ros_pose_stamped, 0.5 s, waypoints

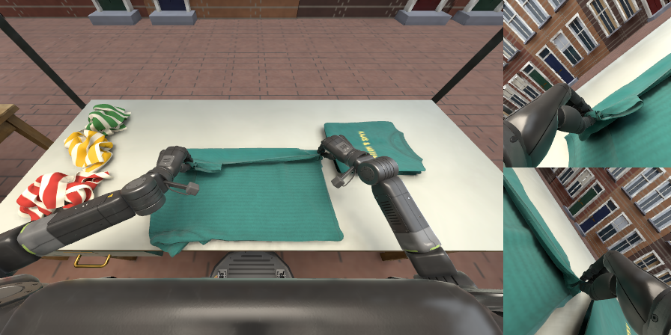R 501 -276 853, 49 2 -87, 75 49 44, 0, tips 15 39 125, 22 52 126, 3 48 126, -13 47 122, -27 49 109. L 425 220 888, 46 -3 -89, -89 5 -46, 0, tips 16 -36 125, 20 -51 126, 2 -48 126, -12 -47 121, -28 -49 109. Base. Head 0 54. Camera 83 0 1369, 55 0 -83, 0 -100 0
right_pose: {position: {x: 0.5009, y: -0.2763, z: 0.8527}, orientation: {x: 0.485, y: 0.836, z: 0.138, w: 0.215}}
right_gripper: {position: 0.0000}
right_thumb: {thumb_x: 0.0149, thumb_y: 0.0388, thumb_z: 0.1249}
right_index: {index_x: 0.0219, index_y: 0.0521, index_z: 0.1262}
right_middle: {middle_x: 0.0032, middle_y: 0.0480, middle_z: 0.1259}
right_ring: {ring_x: -0.0127, ring_y: 0.0469, ring_z: 0.1218}
right_little: {little_x: -0.0272, little_y: 0.0491, little_z: 0.1094}
left_pose: {position: {x: 0.4247, y: 0.2198, z: 0.8884}, orientation: {x: -0.669, y: 0.705, z: -0.175, w: 0.161}}
left_gripper: {position: 0.0000}
left_thumb: {thumb_x: 0.0156, thumb_y: -0.0363, thumb_z: 0.1252}
left_index: {index_x: 0.0202, index_y: -0.0513, index_z: 0.1259}
left_middle: {middle_x: 0.0020, middle_y: -0.0477, middle_z: 0.1256}
left_ring: {ring_x: -0.0123, ring_y: -0.0468, ring_z: 0.1213}
left_little: {little_x: -0.0276, little_y: -0.0488, little_z: 0.1092}
base: {forward: 0.0000, left: 0.0000, turn_left: 0.000}
head: {pan: 0.001, tilt: 0.942}

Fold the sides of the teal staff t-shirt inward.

right_pose: {position: {x: 0.4877, y: -0.2760, z: 0.8344}, orientation: {x: 0.489, y: 0.822, z: 0.158, w: 0.245}}
right_gripper: {position: 0.0005}
right_thumb: {thumb_x: 0.0195, thumb_y: 0.0716, thumb_z: 0.1087}
right_index: {index_x: 0.0188, index_y: 0.0327, index_z: 0.1169}
right_middle: {middle_x: 0.0049, middle_y: 0.0386, middle_z: 0.1202}
right_ring: {ring_x: -0.0127, ring_y: 0.0468, ring_z: 0.1217}
right_little: {little_x: -0.0272, little_y: 0.0493, little_z: 0.1093}
left_pose: {position: {x: 0.3960, y: 0.2207, z: 0.8399}, orientation: {x: -0.653, y: 0.712, z: -0.190, w: 0.172}}
left_thumb: {thumb_x: 0.0188, thumb_y: -0.0702, thumb_z: 0.1094}
left_index: {index_x: 0.0193, index_y: -0.0309, index_z: 0.1168}
left_middle: {middle_x: 0.0047, middle_y: -0.0382, middle_z: 0.1203}
left_ring: {ring_x: -0.0123, ring_y: -0.0476, ring_z: 0.1213}
left_little: {little_x: -0.0275, little_y: -0.0491, little_z: 0.1092}
base: {forward: 0.0002, left: 0.0002, turn_left: 0.000}
head: {pan: -0.001, tilt: 0.941}
